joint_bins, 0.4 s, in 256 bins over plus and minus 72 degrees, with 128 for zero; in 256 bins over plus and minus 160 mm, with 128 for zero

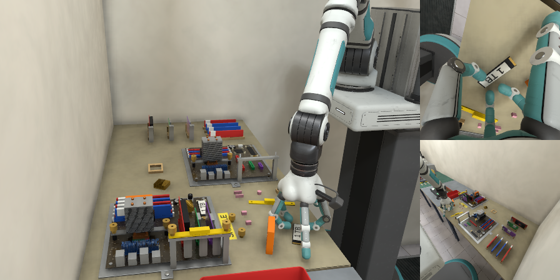R joints -51 46 97 0 37 82, 415 433 809, 0 0 -100, 85 -52 0, 32, tips 0 -24 133, 112 -36 130, 14 19 133, -14 19 133, -109 -36 133. Torso joints 673. Base. Camera 760 1122 1332, -17 -91 -38, -98 18 1

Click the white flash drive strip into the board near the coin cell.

128 130 127 128 127 128 48 128 129 129 128 128 128 127 127 128 128 128 128 128 128 128 128 128 128 128
